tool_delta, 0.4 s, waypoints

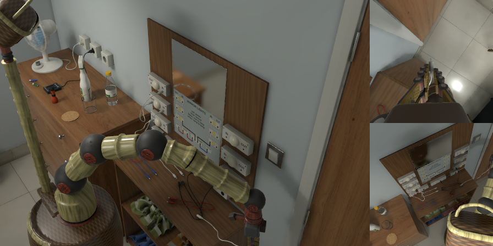R 266 1353 956, 8 100 -3, -29 0 -96, 10. Base. Camera 1513, 0 60 80, 100 0 0

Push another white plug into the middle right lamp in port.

R477507488476520443490 B500500500
